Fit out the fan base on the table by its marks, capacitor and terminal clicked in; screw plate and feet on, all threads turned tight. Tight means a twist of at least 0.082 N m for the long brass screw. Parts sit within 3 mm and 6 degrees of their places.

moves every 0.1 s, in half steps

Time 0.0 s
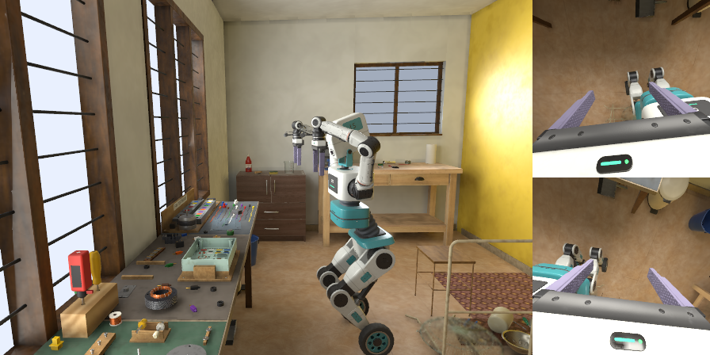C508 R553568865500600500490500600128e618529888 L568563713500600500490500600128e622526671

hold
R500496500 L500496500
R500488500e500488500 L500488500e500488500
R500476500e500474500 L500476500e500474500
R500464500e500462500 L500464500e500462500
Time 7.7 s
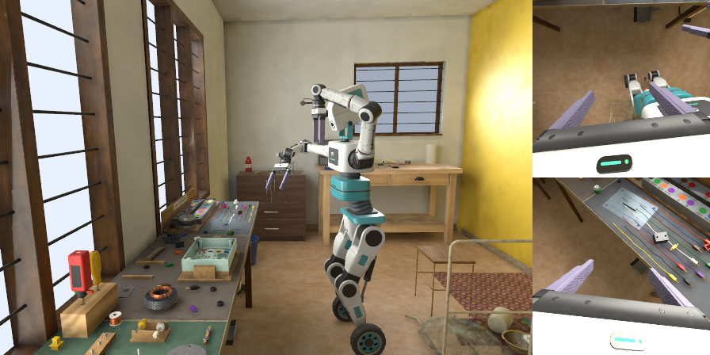C508 R511600804462583458440512579128e570540899 L568523713500600500490500600128e622485671

R533508553518524469500e500454494
R533504553518522471500e499456490
R532498551517522474500e501460491
R534494550515522474500e507462496
R536492548516522476500e507464496
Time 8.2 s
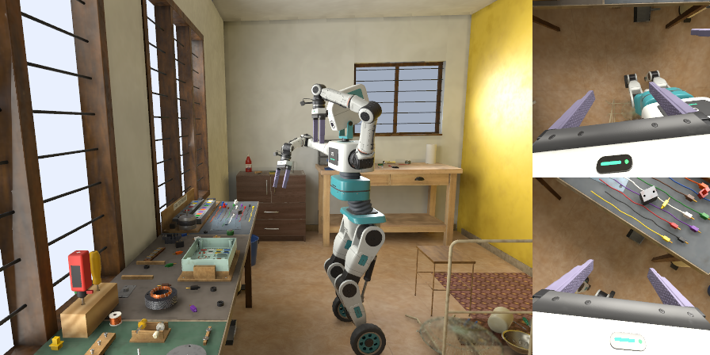C508 R520600818478595478462512592128e571529898 L568523713500600500490500600128e622485671

R534490544514520479500e506466494
R531486541515520481500e506468494
R531484539514518483500e509470495
R529486535512516486500e510474497
R526486532510514486500e510476497
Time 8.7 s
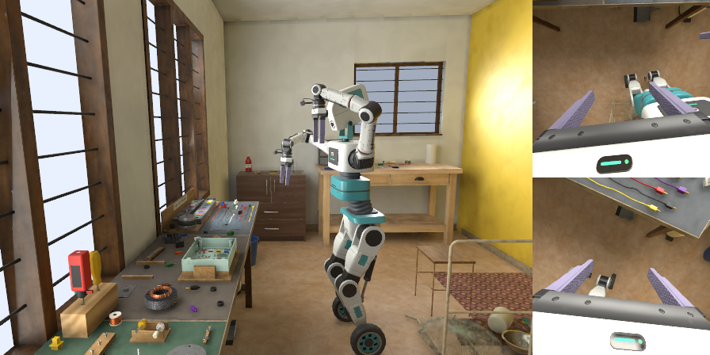C508 R528596828491599493480505598128e574521897 L568522713500600500490500600128e622485671

R525486526509514487500e507480496
R521486521507512489500e508484498
R518488518506510492500e508486498
R515492516506506494500e506488498
R510494512505504494500e504490499
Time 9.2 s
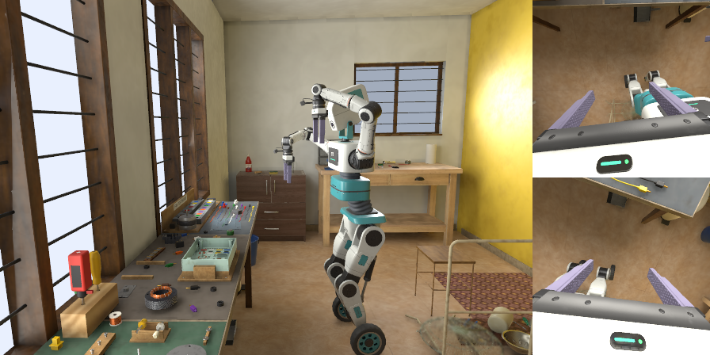C508 R534593833499600499489501599128e576517896 L568522713500600500490500600128e622485671

R507496508503504497500
hold
R502498499
hold
R500500500
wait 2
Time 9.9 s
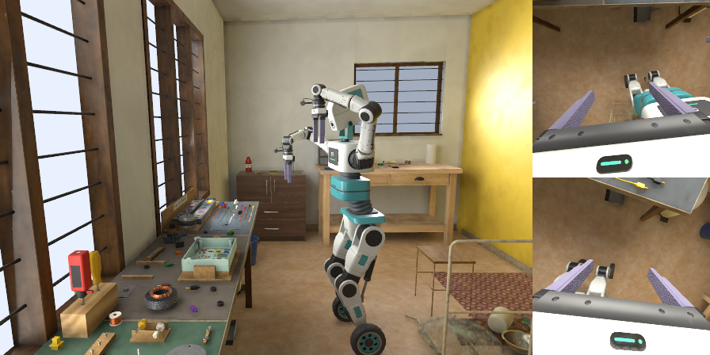C508 R534593834500600500490500600128e576516896 L568523713500600500490500600128e622485671

L501500502502498499500
L500500506504496501500
L499500509509492503500
L500500513514486504500e518506490
L500500519520482504500e522506489
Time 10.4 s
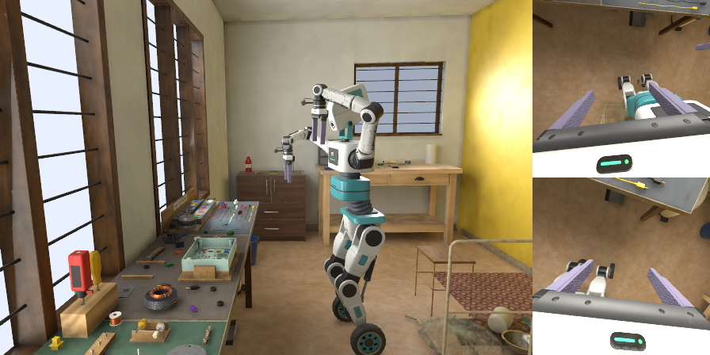C508 R534593834500600500490500600128e576516896 L568523716498600508482491598128e624486669

L499498525526480504500e525510486
L497496530530474503500e528514481
L496490535537470503500e530518480
L495482539542466502500e535522477
L494474544548464500500e537526476
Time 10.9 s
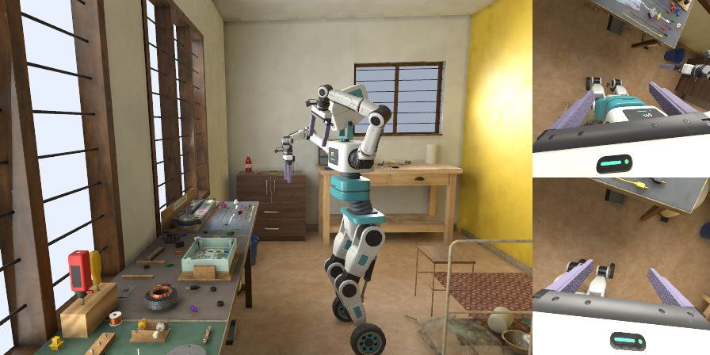C508 R534593834500600500490500600128e576516896 L567520725488591539458460581128e632490664

L493464546555462496500e538530474
L491452545560458492500e537536472
L488440541567456488500e537540470
L486426538576458481500e536546468
L485410527582460475500e532552467
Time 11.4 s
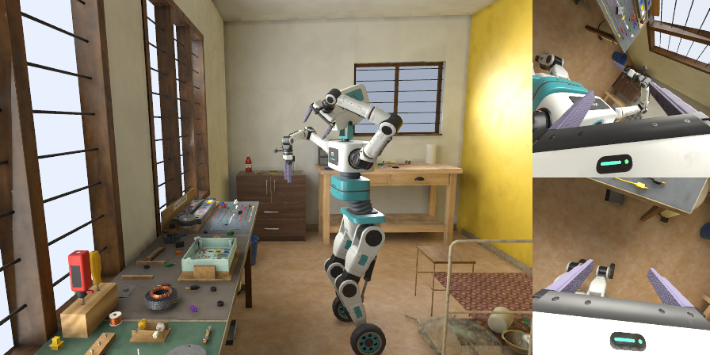C508 R534593834500600500490500600128e576516896 L564503736473555579429434522128e642500657

L483400513588462467500e528558468
L480392498592466459500e524562468
L477388480598472451500e517564468
L473390460602478444500e509568468
L466400443606486436500e501572470
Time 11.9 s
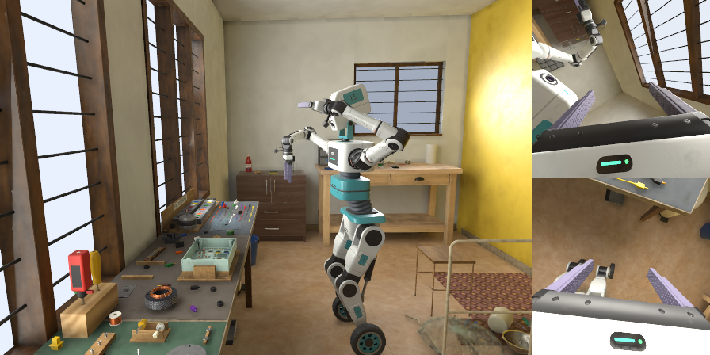C508 R534593834500600500490500600128e576516896 L558474731458489590411486457128e648516648

L457418429609496431500e494572473
L448440420611504424500e484574474
L440468420606512424500
L438494433593516430500
L439516452579518436500
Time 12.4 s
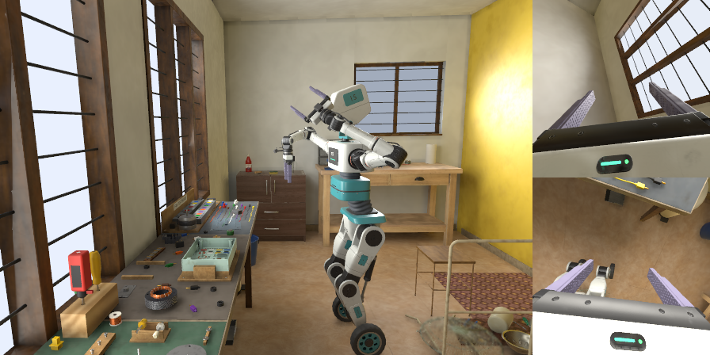C508 R534593834500600500490500600128e576516896 L543464712440449561433574496128e643535642

L443532471565518440500
L445546492556520443500
L447558512549522441500
L452572534544522438500
L455588551538524434500e451520496
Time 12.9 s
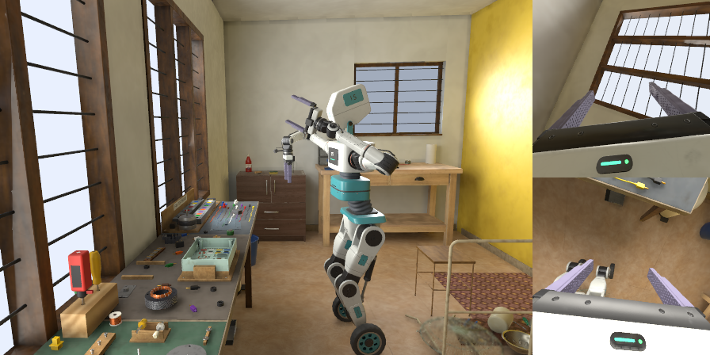C508 R534593834500600500490500600128e576516896 L529480715424461552487588546128e634543640

Re502498499 L454606560537524428500e449510499
L447626558534520421500e451500503
Re502498499 L438652557536516405500e440490504
L439664548531508405500e442484507
L454660533524500409500e448482508
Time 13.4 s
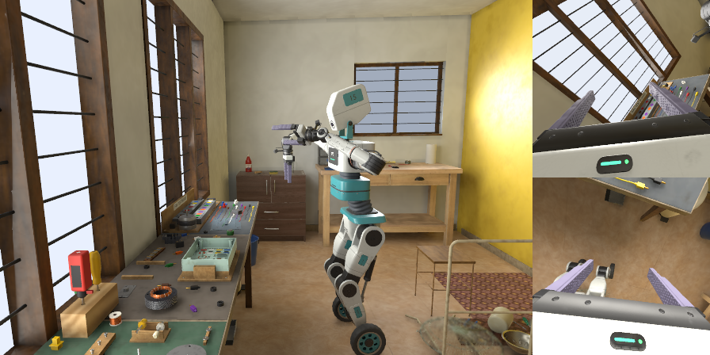C508 R534593834500600500490500600128e576515896 L515516728418506557551552568128e620543640

L472656525519494413500e452478508
L491654519514488416500e454476512
L506648513507484420500e461472510
L520640504502482424500e466468511
L531630493499478429500e467470514
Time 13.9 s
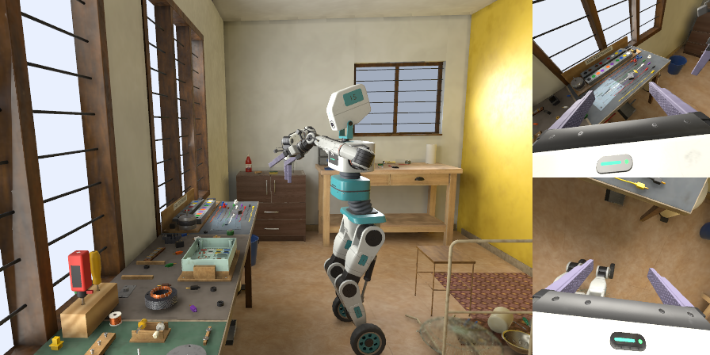C508 R534593834500600500490500600128e576515896 L515556732436558550561499579128e608536643

L538618482494474433500e471468513
L544604474490474438500e472462517
L550590466487472443500e479462515
L552578459487470450500e484466515
L551564455484470455500e486468515
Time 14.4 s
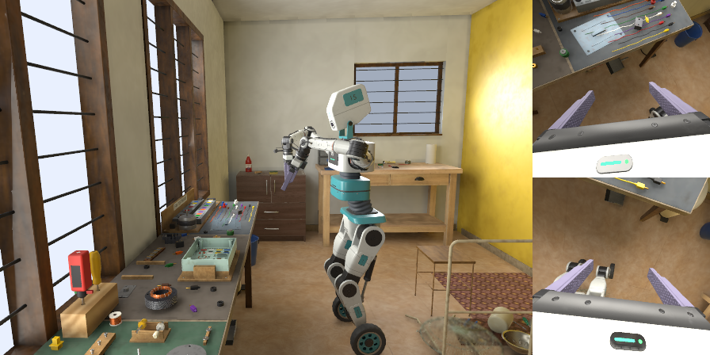C508 R534593834500600500490500600128e576515896 L528582723465589529531482593128e602527647

L551552453483472459500e486466517
L549540454483474464500e488470514
L545530457482474470500e490474514
L542524460484476474500e491476513
L536518462485480477500e495478512
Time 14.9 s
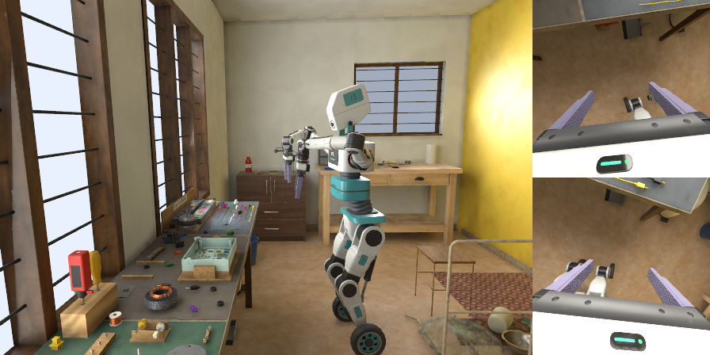C508 R534593834500600500490500600128e576515896 L541591711489599509503491600128e600520650

L530512468488482481500e497482509
L525508473489484485500e496486507
L521504479490488488500e497488505
L514504485493492492500e499490504
L508502491
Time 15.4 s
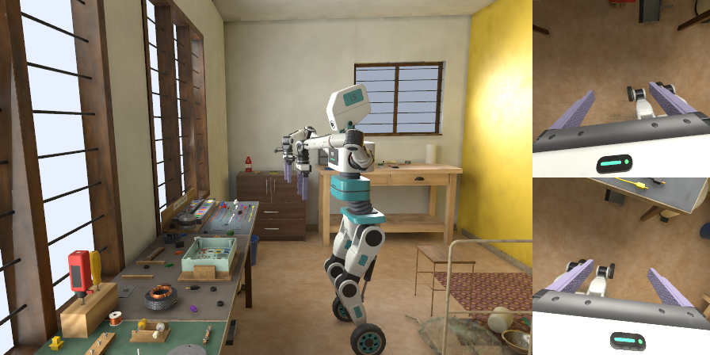C508 R534593834500600500490500600128e576515896 L546593705499600501491499600128e599516652

hold
hold
hold
B504500503
B515500515
B530501530
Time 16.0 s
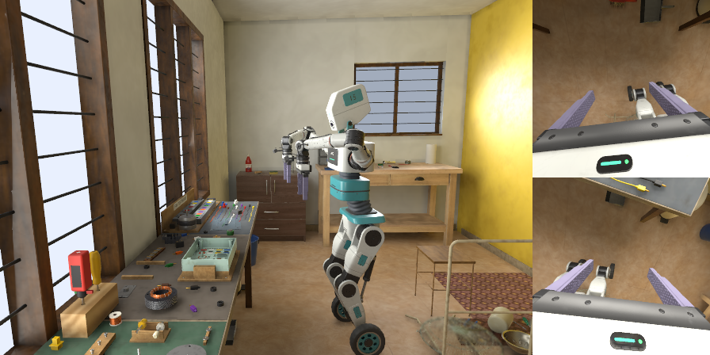C508 R531593832499600500489500599128e572515895 L546593703499600500489500599128e599516651

L495502497 B542502541
R494502495 L497502497499498498500 B546502543
B539501537
L502500499500500500500 B525500524
R505498503 B510500507
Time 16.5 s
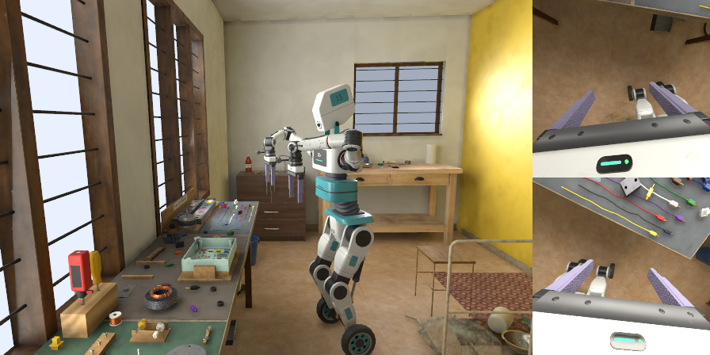C508 R504593814500600500475500597128e536515881 L536593688500600500475500597128e597516644

R506498505 L503498503 B508500491
B518500477
B532499465
R494504500 L492502500 B543498454
L496500501 B552498445
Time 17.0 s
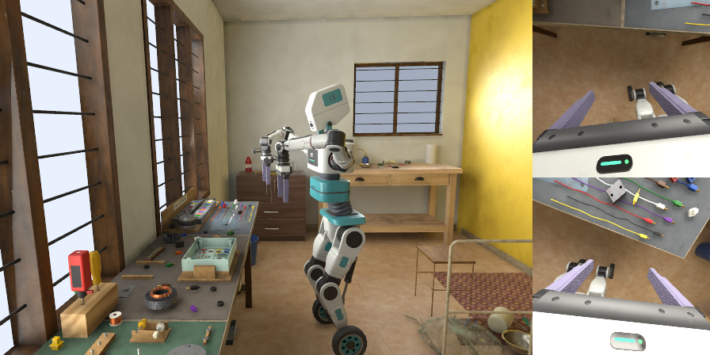C508 R496593822500600500485500599128e535516886 L516593693500600500485500599128e571516644

B559497438
L498502501 B563496433
R499502502499502498500 B565496430
B565496430
R501500502500500500500 B562496433
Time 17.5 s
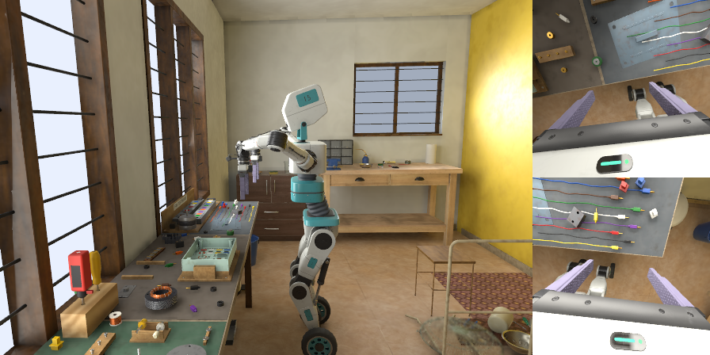C508 R479593846500600500511500599128e532516898 L465593716500600500510500599128e506516654

B557496439
B550497446
B541498456
R501498498 B531499467
B519500479
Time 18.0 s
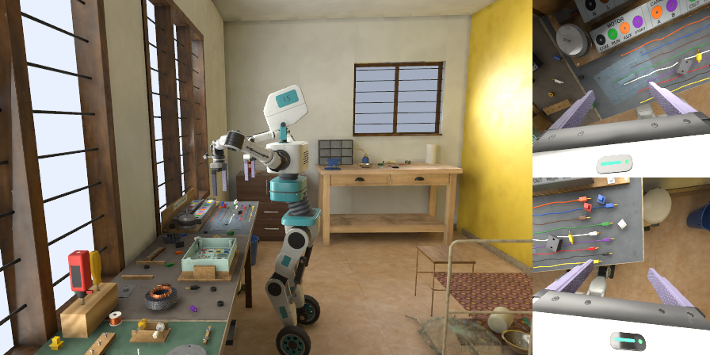C508 R469593866500600500529500596128e531516907 L431593742501600500529500596128e460516673

R501498498 L503498497 B508500491
R501498498
hold
hold
hold
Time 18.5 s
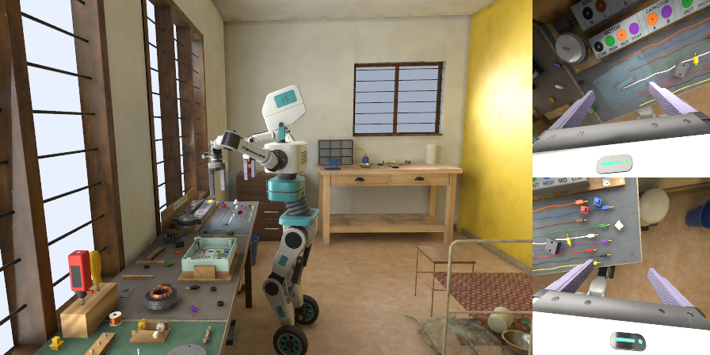C508 R468593867500600500531500595128e531516908 L429593744500600500530500595128e457516675

hold
hold
R486508496501502502460e487508500 L495504485500496500460e502518487
R470518492501504504460e470514499 L488510468500492500460e506534473
R448534487502506506460 L478520442500488500460e516552457
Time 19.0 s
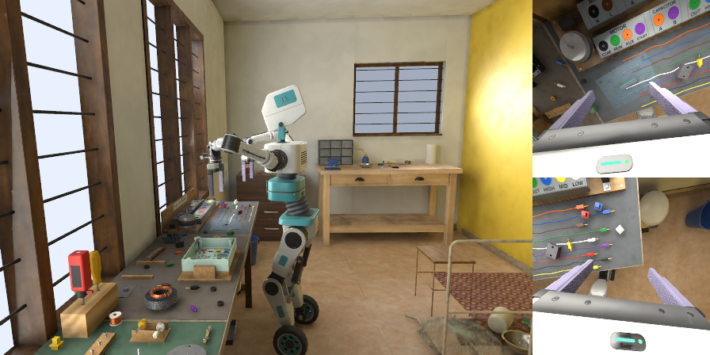C508 R464595866498600501533500595122e528517908 L427594739500600500526500596128e458520672

R428544482502510508500 L472526421500482500500e530560447
R416552478503512510460 L468530407500478500500
R411554477505512511460 L464532404500478500460
R408556478506512513461 L464532404498478501460
R407556476504512513500 L464530402498478501467
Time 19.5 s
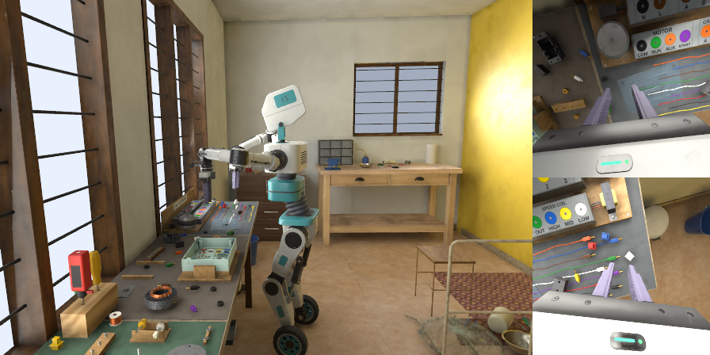C508 R441610860490599505543499590032e507519899 L418603714500600501507499600038e468535659

R411554477504510511500e428520457 L466530402498478501500
R416550480505510511500e433518453 L466532402498476501500
R426544483505510511500 L464532402498476501500
R440538487503508510500 L464530402498478501500
R458532492502506506500 L464530402498478501500
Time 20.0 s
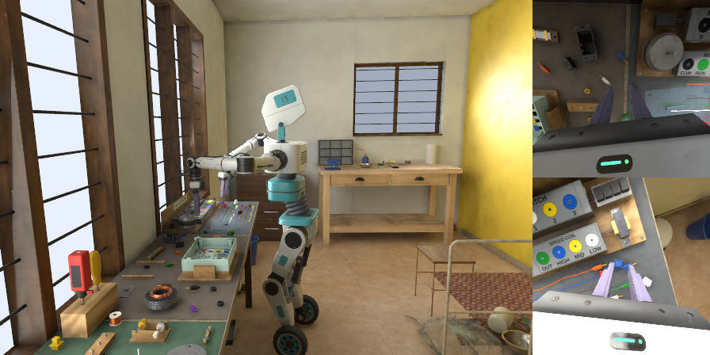C508 R421622856483598510550500587032e490525888 L409611687501600501485500599036e475543653

R474526496501504504500 L464530404499478502500
R487518498 L464532404499478502500
R498510501 L464530404498478501500
R500506500 L465530406498478501500
L466528410498480501500
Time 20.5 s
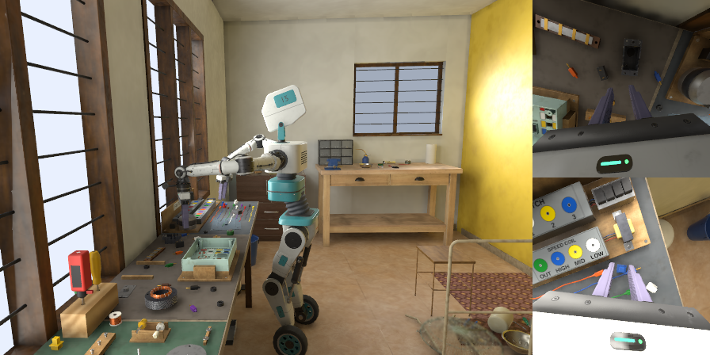C508 R419626855482598511551500586032e487528886 L399620661501600501465500594036e474544654

L470526421498482501500
L474522437499484502500
L483520457499490502500
L488518474500494500500
L492516488
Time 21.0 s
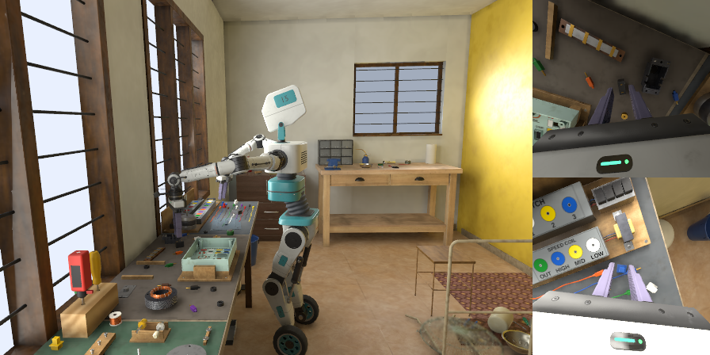C508 R419626855482598511551500586032e487528886 L394626647501600501455500589036e467543658

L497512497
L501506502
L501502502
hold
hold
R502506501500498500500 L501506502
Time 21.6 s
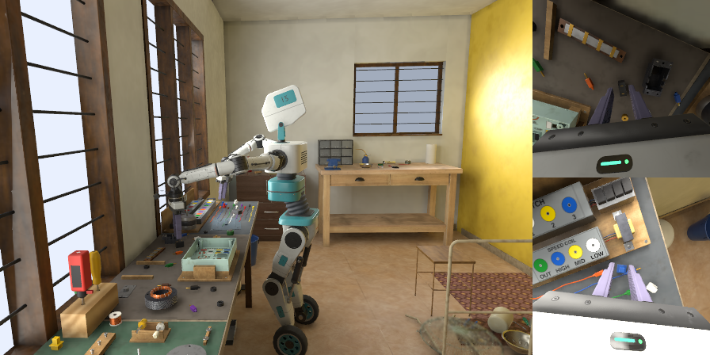C508 R419626855482598511551500586032e487528886 L395627647500600500455500589036e467543658

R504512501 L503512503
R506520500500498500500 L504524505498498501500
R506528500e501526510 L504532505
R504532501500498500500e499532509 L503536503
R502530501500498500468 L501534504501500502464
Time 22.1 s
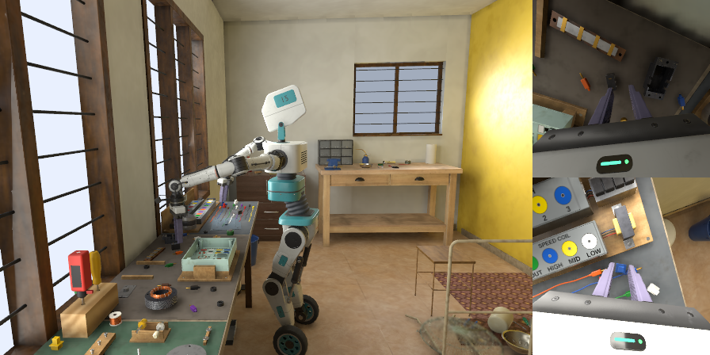C508 R420632855482598510550500587032e487533887 L395632648500600499454501589036e467544658

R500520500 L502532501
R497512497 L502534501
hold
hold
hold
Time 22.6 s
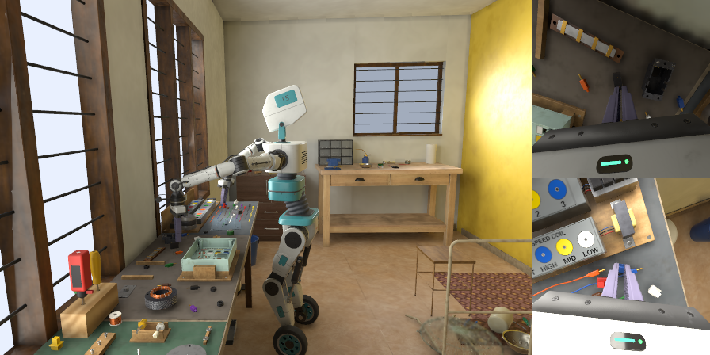C508 R421635856482598510549500587012e487535887 L394632649498600498454501589000e467545658

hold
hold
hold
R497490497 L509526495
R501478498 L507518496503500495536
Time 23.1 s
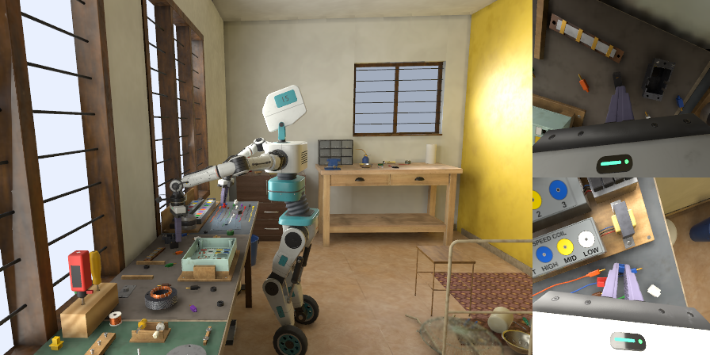C508 R421634856482598510549500587012e487534888 L394632649497600499454500589000e467545658

R515460502499500498500 L502502493503500495500
R533446507499500496500 L497488490503500495500
R555436515498500492500 L489478491503500495500
R573436520495500491500e558458539 L481476493
R582436521495500491500 L484490495501500498500
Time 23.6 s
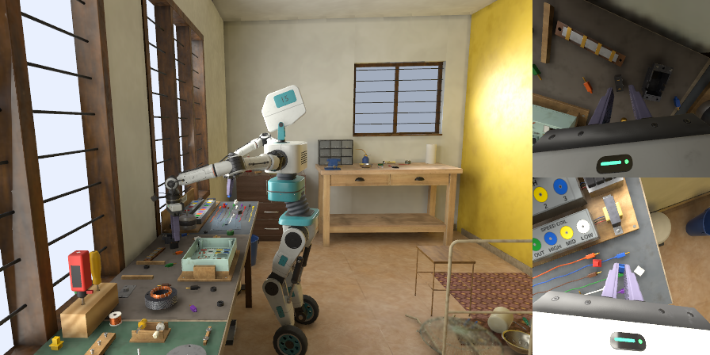C508 R434618859486599507549500587012e497526895 L392629647501600501454500589036e463544660

R586436522495500489500 L490502495
R586436522494500487500 L496506495499500498500
R586438522495500489500 L499506498
R584440520495500489500e576484529 L500506500
R581442519495500489500
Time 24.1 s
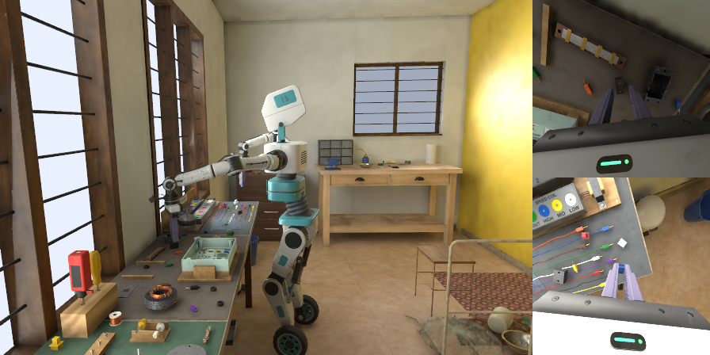C508 R457601864494600502549501587012e519520906 L391630646502600501454500589036e460545663

R570448518496500489500
R557458516497502490500
R539472511
R525482507499500496500
R511492503
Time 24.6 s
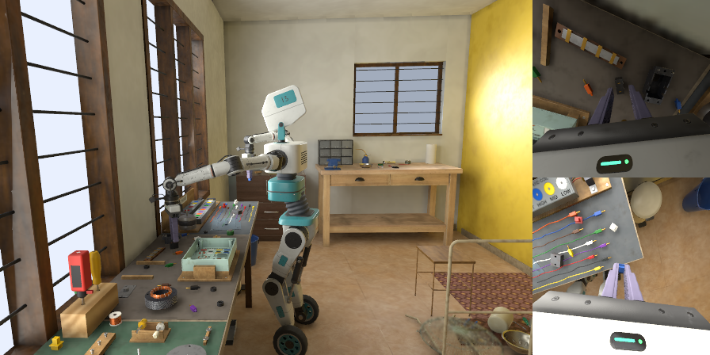C508 R469592867499600500549500587012e531520910 L391630646502600501454500589036e460545663

hold
hold
hold
L497506497501500502500
L494512494499500502500
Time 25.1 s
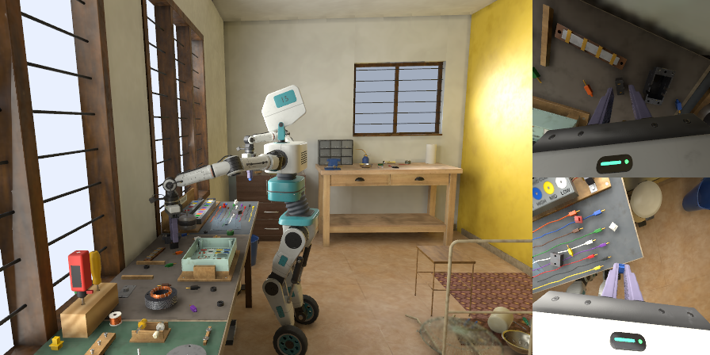C508 R469592867500600500549500587012e531520909 L391631646502600501454500589036e460545663

R500500500 L494526494499502502500
L496536495499502502464
L499528496
L499512498
hold
